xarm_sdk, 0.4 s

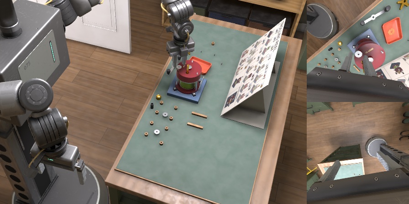R 441 -371 458, 0 0 -100, -99 -10 0, 110. L 509 436 184, 0 0 -100, 74 67 0, 33. Base. Camera 868 -813 1418, -23 61 -76, 93 37 2
right.set_servo_cartesian([440.5, -370.5, 458.2, -180.0, -0.2, -84.0])
right.set_gripper_position(850)
left.set_servo_cartesian([508.8, 435.7, 183.5, 179.9, 0.1, 132.1])
left.set_gripper_position(254)
base.move(0.0, 0.0, 0.0)

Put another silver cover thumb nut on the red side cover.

right.set_servo_cartesian([440.5, -371.2, 458.1, -180.0, -0.1, -84.0])
left.set_servo_cartesian([511.3, 356.6, 185.1, 179.9, 0.3, 171.1])
